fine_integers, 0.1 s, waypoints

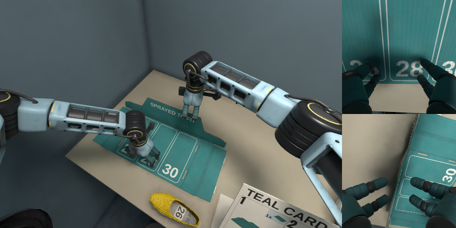R 541 -7 129, 1 -1 -100, -100 9 -1, 36, tips 19 -26 110, 19 26 110, -19 26 110, -19 -26 111. L 380 160 16, 0 0 -100, -31 -95 0, 81, tips 18 49 130, 19 -48 131, -19 -47 131, -19 47 131. Base. Head 9 52. Camera 124 11 644, 61 9 -79, 15 -99 0
54137,-664,12920,21177,-23187,177,3573,1855,-2586,11015,1857,2607,11037,-1857,2615,11046,-1857,-2599,11109,38006,15980,1603,-31000,4960,28,8106,1826,4893,13050,1857,-4833,13078,-1857,-4712,13075,-1857,4664,13052,0,0,0,1519,9089

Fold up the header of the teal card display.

53991,-1310,13684,22730,-21696,119,3672,1855,-2682,11060,1857,2647,11023,-1857,2680,11032,-1857,-2626,11024,38001,16169,549,-31063,5045,-58,8144,1826,4892,13150,1857,-4782,13064,-1857,-5195,13074,-1857,4968,13160,-1,-16,-6,1518,9089
